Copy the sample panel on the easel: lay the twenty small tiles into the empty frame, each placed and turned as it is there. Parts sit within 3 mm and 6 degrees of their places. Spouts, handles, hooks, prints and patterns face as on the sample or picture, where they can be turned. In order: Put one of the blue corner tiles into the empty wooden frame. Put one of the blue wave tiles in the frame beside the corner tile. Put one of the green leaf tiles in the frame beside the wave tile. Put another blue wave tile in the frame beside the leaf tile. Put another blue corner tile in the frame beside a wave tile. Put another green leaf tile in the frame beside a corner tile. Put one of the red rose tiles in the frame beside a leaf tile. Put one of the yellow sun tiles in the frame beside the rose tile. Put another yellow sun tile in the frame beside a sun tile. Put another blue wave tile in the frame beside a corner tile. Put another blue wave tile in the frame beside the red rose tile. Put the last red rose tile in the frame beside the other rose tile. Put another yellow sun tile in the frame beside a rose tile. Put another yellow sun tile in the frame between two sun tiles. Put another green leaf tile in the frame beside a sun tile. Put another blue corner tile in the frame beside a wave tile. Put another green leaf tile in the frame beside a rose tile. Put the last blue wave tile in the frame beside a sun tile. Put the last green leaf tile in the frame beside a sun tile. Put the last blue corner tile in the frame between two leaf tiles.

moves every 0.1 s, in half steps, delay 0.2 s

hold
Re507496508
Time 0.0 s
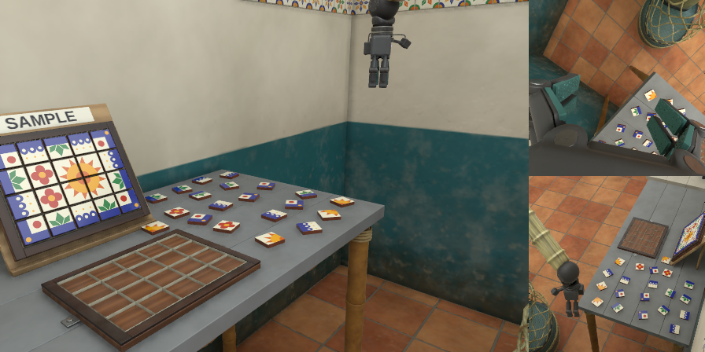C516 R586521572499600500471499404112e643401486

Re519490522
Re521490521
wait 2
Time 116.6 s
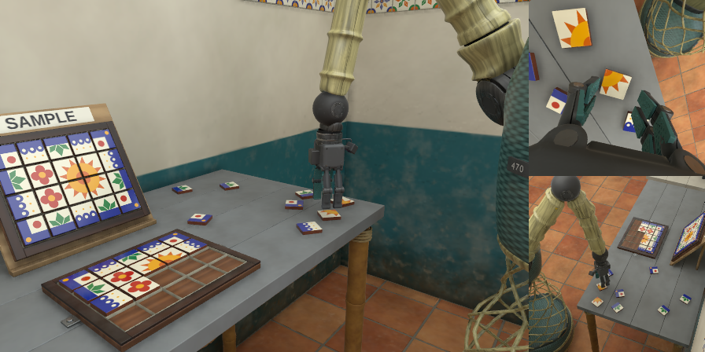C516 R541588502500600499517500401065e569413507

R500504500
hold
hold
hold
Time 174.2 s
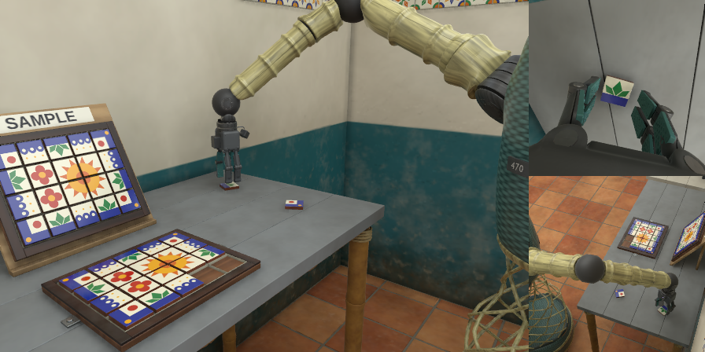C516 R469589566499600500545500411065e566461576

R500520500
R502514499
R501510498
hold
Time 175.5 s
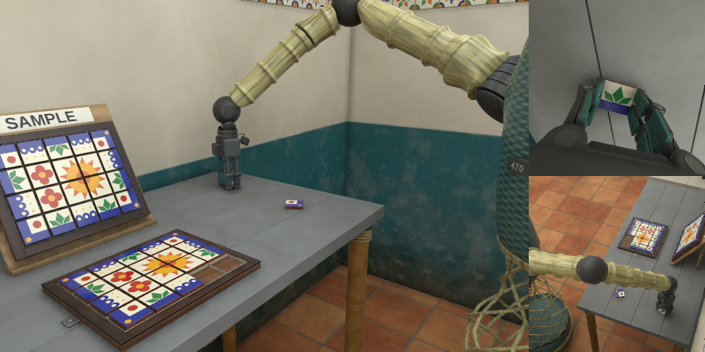C516 R469595567500600500545500411049e564463576

R500462485500494500500
R501454468502488499500e512478497
R502452437500476500500
R504458407498464501500
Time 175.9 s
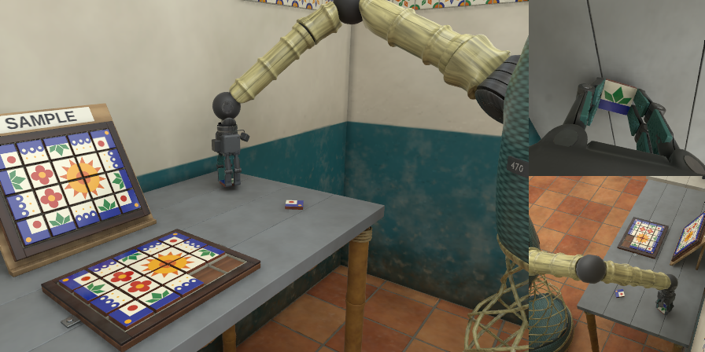C516 R469589565499600500548500412049e566459576

R504472384498456501500
R504486372498450501500e478486469
R505496367499448502500e474494468
R506498369499448502500e471496465
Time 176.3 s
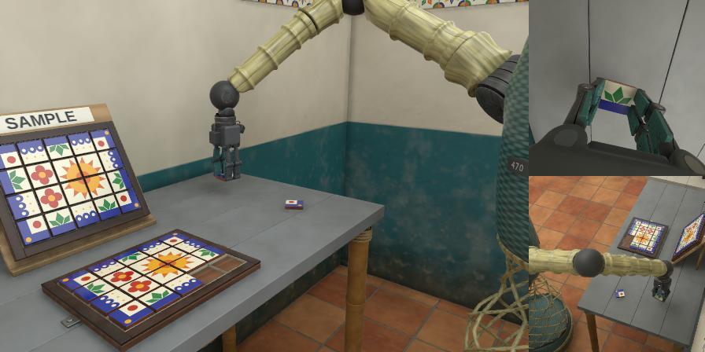C516 R470582544499600499571500429049e564454570

R505498367499448502500e465498460
R505498365497448503500
R505498365497448503500
R507500367499446502500
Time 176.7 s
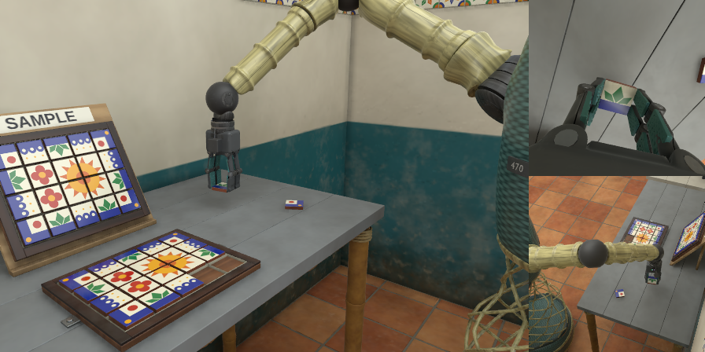C516 R470582515498600499592501462049e556453560

R505500367499446502500e460506449
R505500365499448502500e458512448
R503500368497448503500e458510441
R503498368497448505500e458510435
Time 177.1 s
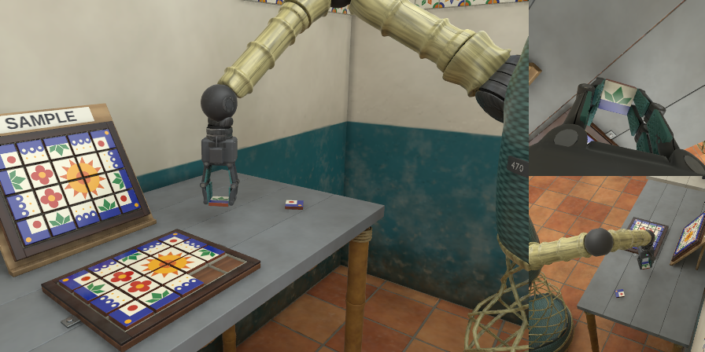C516 R472582486497600497600503502049e547453548

R505500367499448504500e460514433
R505500365499448504500e458516429
R503502368499448504500e460518426
R504502370499448504500e462520426
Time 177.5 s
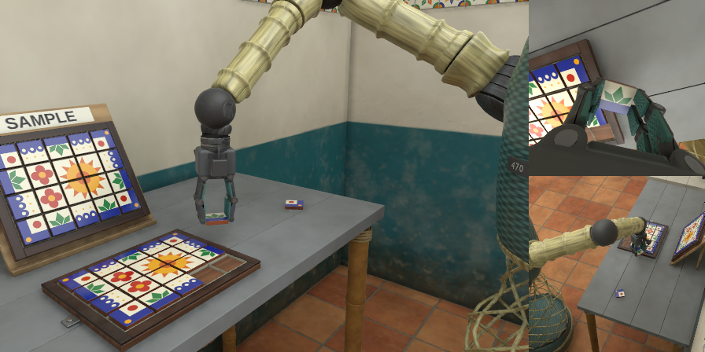C516 R472582457496600496591505540049e538456532

R503506380499452504500e465524429
R503512397499460504500e471524436
R502516429499472502500e478522454
R500514458499484502500e486516473
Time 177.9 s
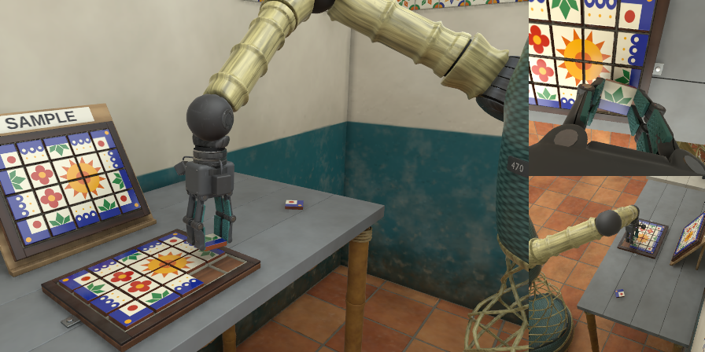C516 R473583430495600494570507571049e530460516

R499510484
hold
R500500500500500500500
hold
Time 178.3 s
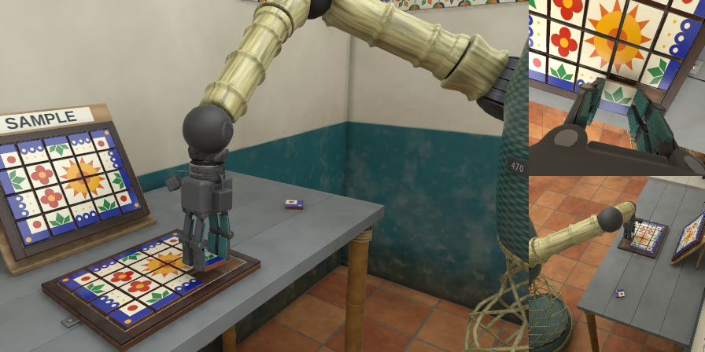C516 R473586422495600493562509578049e528463512

R500500500
hold
hold
hold
hold
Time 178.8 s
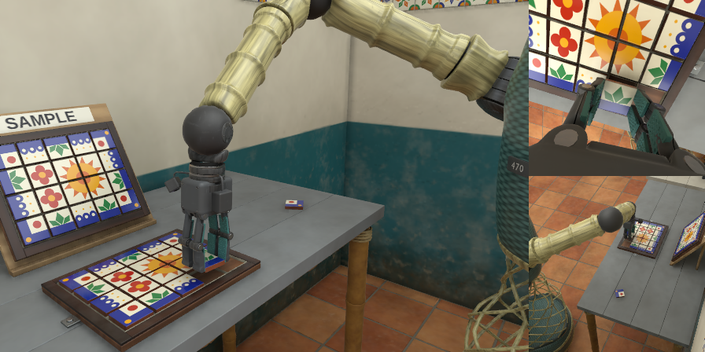C516 R473586422495600493562508578049e528463512

hold
R501500502
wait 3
R502506499
R502514501
R501520502
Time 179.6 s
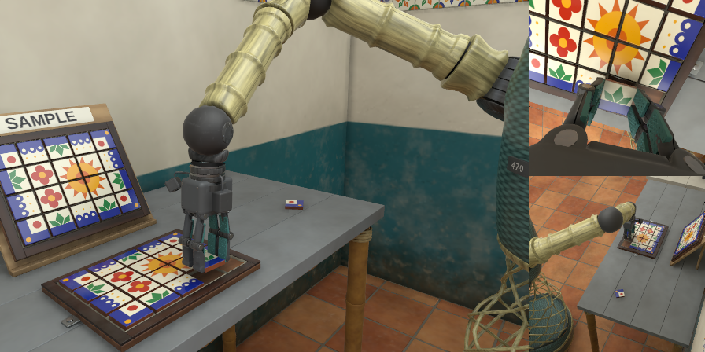C516 R473586422495600493562508578049e528463512

R501520502
R501516502
R502510499
hold
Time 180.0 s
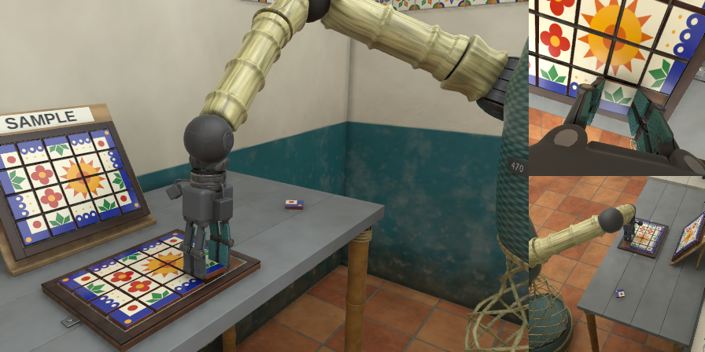C516 R473591422495600493562508578049e527465512

R502502499500500500515
hold
R500500500
hold
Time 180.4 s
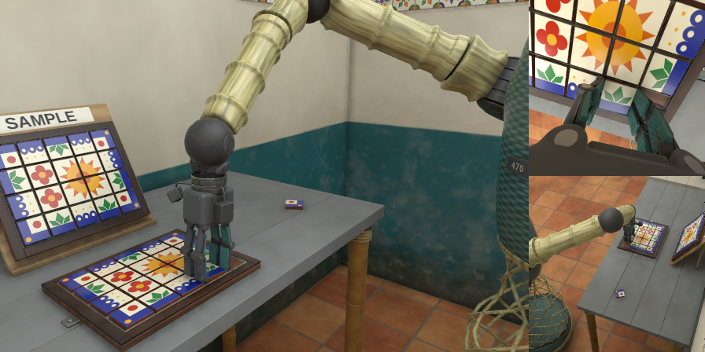C516 R474591422495600493562509578064e527465511

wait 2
R500492500
R501484502
R508474512500504500500
R515468529500510500500
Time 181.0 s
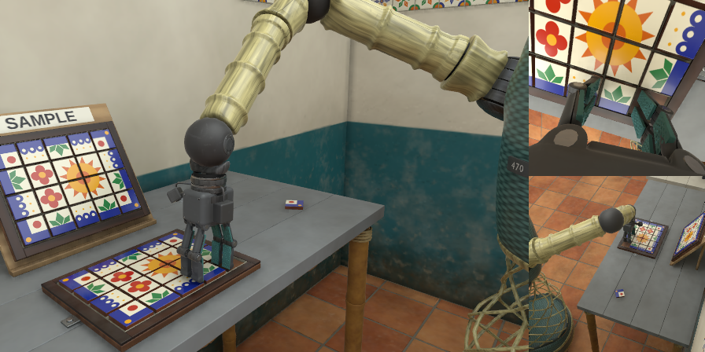C516 R473590422495600493562509578065e527464512

R526466561499518498500e530466554
R541470590501526496500e541462576
R551482612501532496500e550460585
R557490625501536496500e555462590
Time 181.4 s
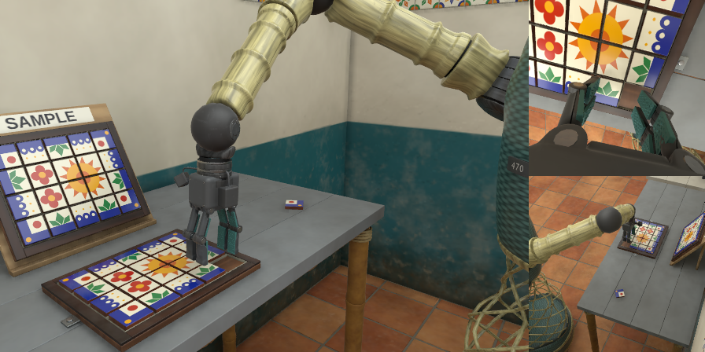C516 R478584432495600494570508571065e534457522

R561496630503538495500e560466593
R561498630503538495500
R561500632503538495500
R559500633503538495500e574478589
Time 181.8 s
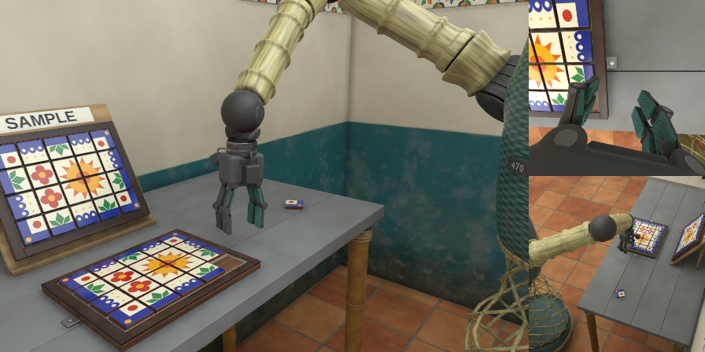C516 R490582459496600495586506550065e547449542

R561500632503538495500e576486590
R561500630503538495500e581488587
R559502631505538494500e584490582
R558506629505538496500e584496575
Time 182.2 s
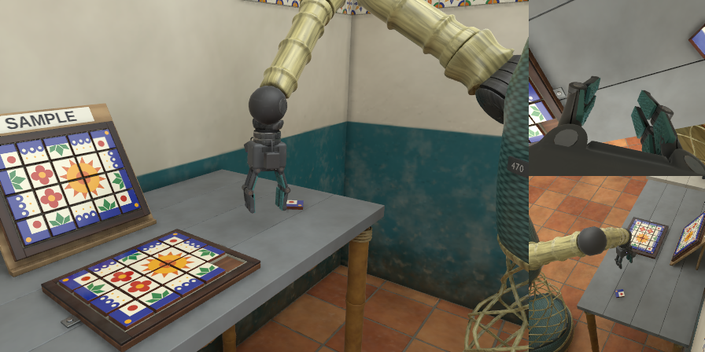C516 R503582487497600497597503523065e564445562

R553514618505534496500e575500566
R547524603503530497500
R533528572503522497500
R521526542503512497500
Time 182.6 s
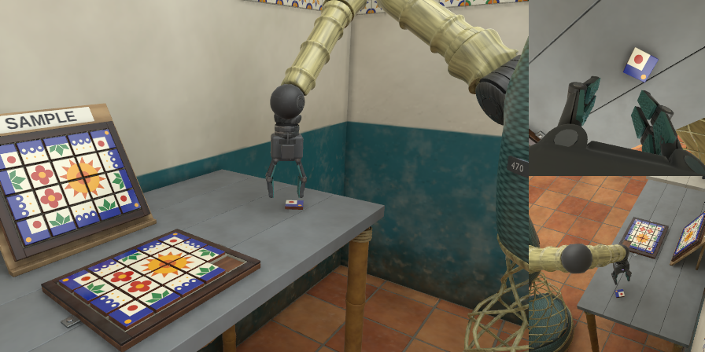C516 R516584514499600498600501497065e581446578

R508518519504506499500
R502510506
R500504500
hold
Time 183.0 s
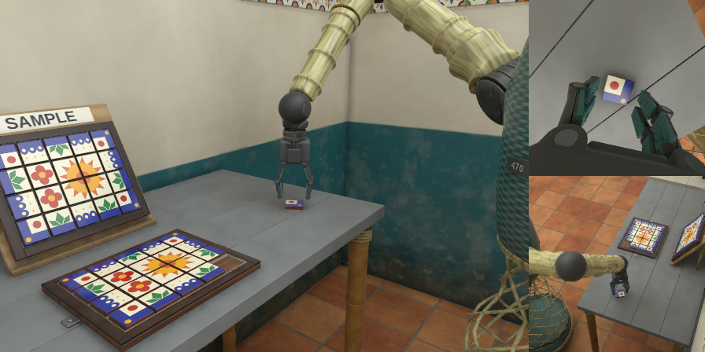C516 R519589522500600500599500488065e583446579

hold
hold
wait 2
R500508500
R502516499500498500500
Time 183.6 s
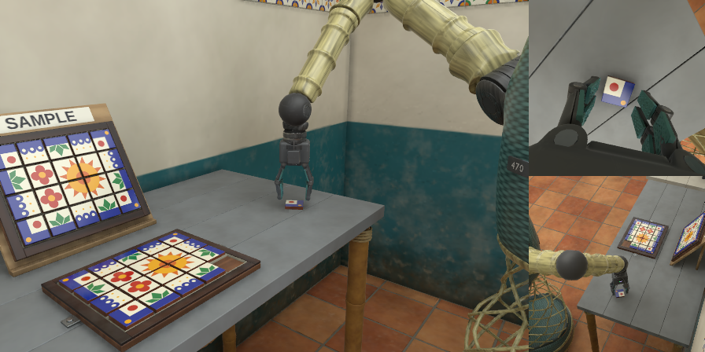C516 R519590522500600500599500488065e582446579

R502520499e490514503
R502520499
R502516499
R499508498
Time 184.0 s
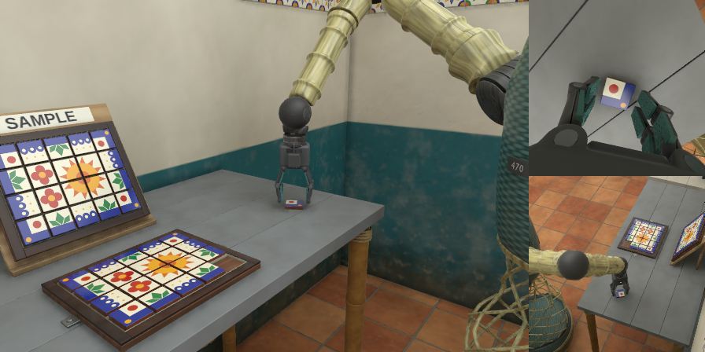C516 R520593522500600500599500489065e580449578

R499504498
hold
hold
R500500500500500500478
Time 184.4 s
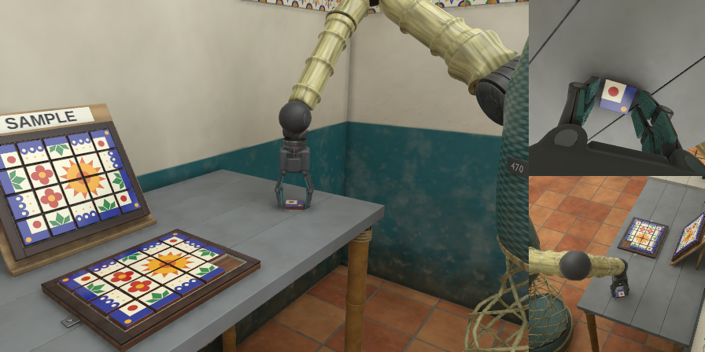C516 R520595522500600500599500489065e579449578

hold
hold
hold
hold
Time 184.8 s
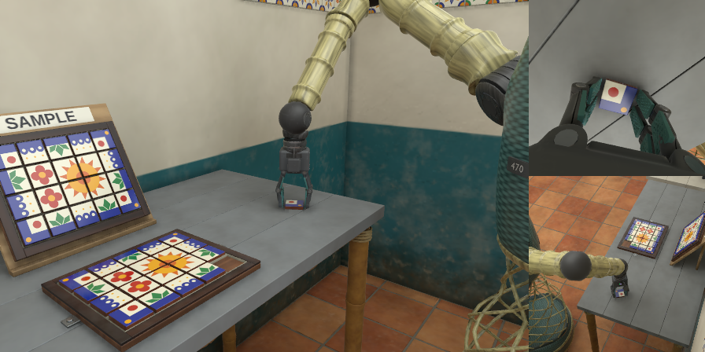C516 R520595522500600500599500489049e579449578

hold
R501490498500500500492
R501478496
R496462485500496500500
R487454468500490500500e507486496
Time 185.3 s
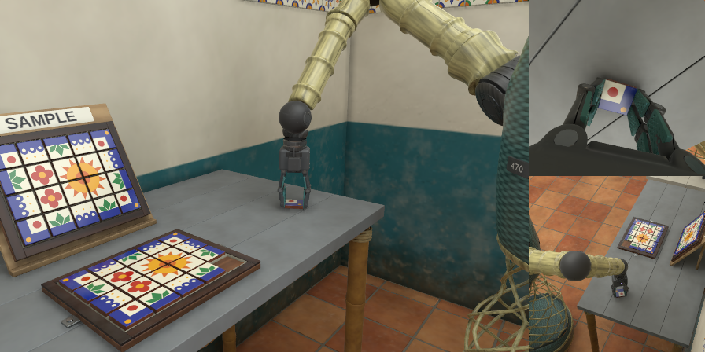C516 R520593522500600500599500489049e580448578

R473454437500480500500e484488480
R461460407499470502500e457488458
R451474381497462503500e432494439
R445486368497458503500e416502427
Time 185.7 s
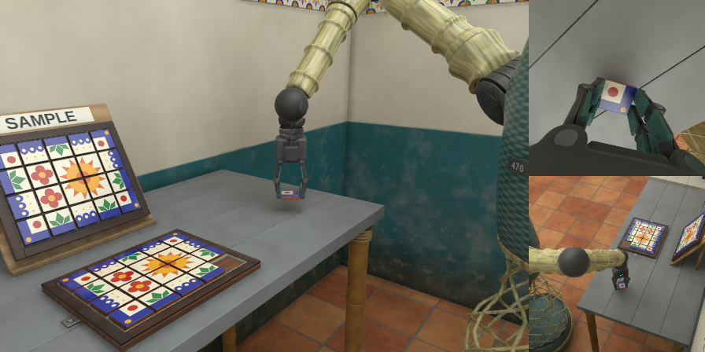C516 R514584509499600500600501503049e576445573

R443496362497456503500e412510419
R443500362495454504500e415516416
R443502362495454506500e422520417
R443500360495456506500e425524414
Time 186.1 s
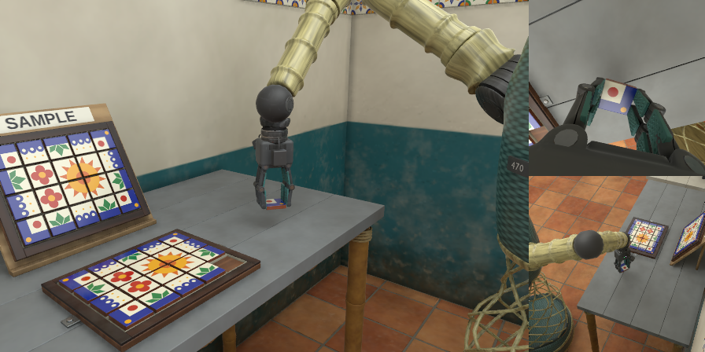C516 R502582480498600498593502535049e557446555

R443500360495456506500e429528412
R444502364497456505500e433532413
R448508378498460507500e441536417
R454514393497466505500
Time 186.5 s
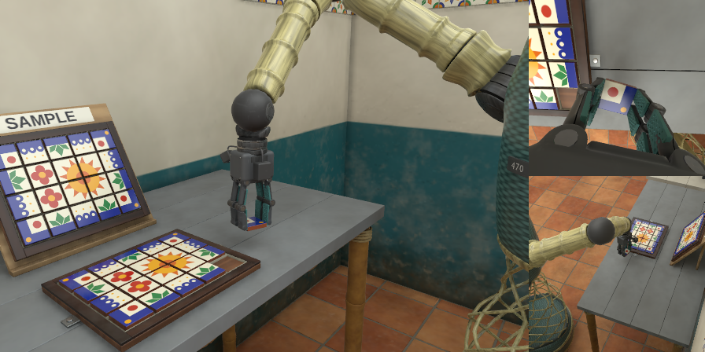C516 R489582451497600496577505564049e541452535

R467514424497476505500
R481514456497486503500
R492508481499492502500
R497504497
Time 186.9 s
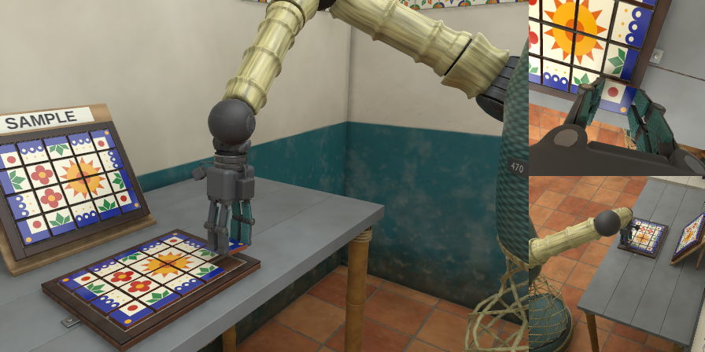C516 R482585433495600494563508577049e533458522

hold
hold
hold
hold
hold
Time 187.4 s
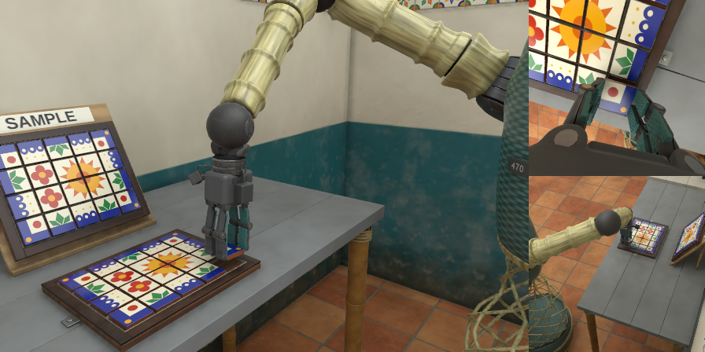C516 R482586433495600494562508578049e533458522

R500506500
R500514500
R502518499
R502518499
R500514500
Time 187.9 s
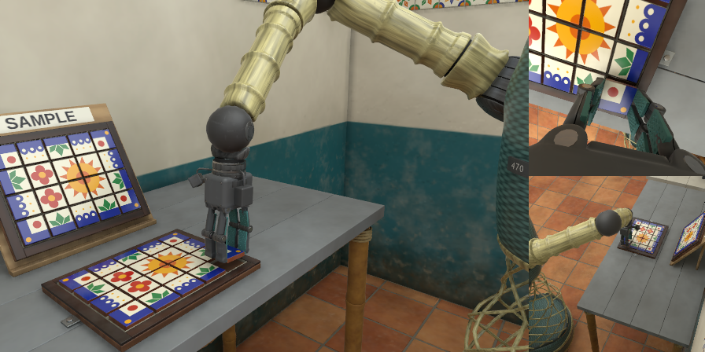C516 R482588433495600494562508578049e532459521

R500510500
R500506500
R502502499498500501515
hold
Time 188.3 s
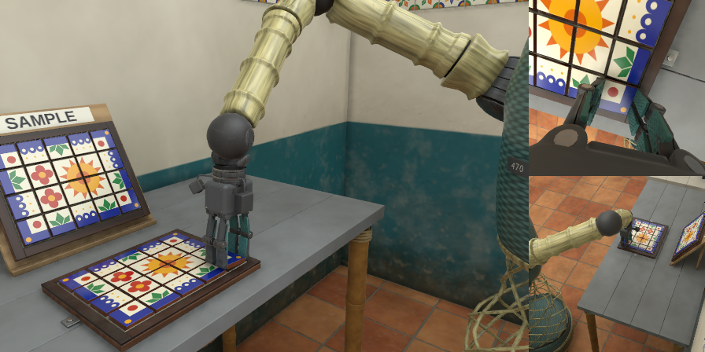C516 R482591433495600494562508578049e531460520

hold
hold
R499500498
hold
hold
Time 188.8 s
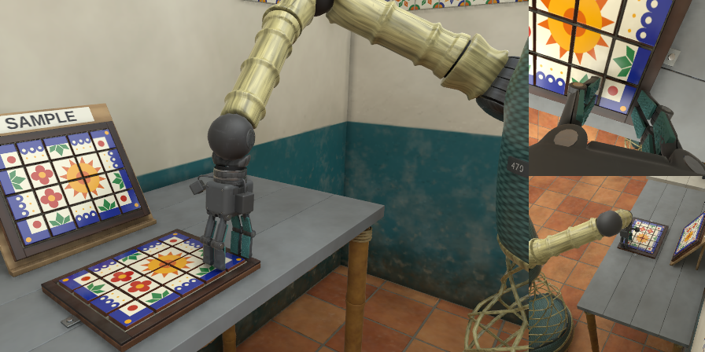C516 R482591433494600493562509578065e531460521

hold
R500486500502500499500e502498506
R501470502
R509450510503500497500
R519434522505500496500
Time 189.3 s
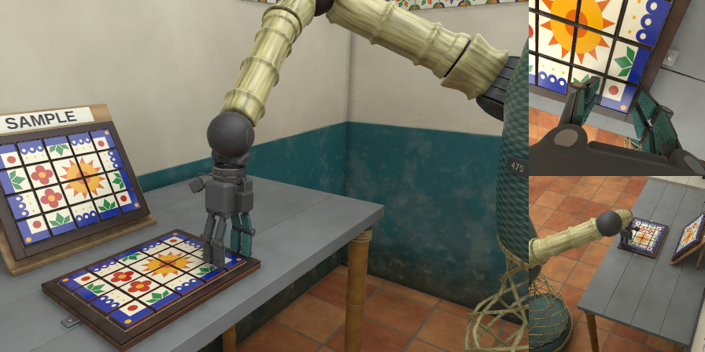C516 R482588433495600494562508578065e532459522

R530420539505500496500e542456544
R540414551505500496500e550454558
R545418556505502494500e555456561
R545426554505500494500e552462556
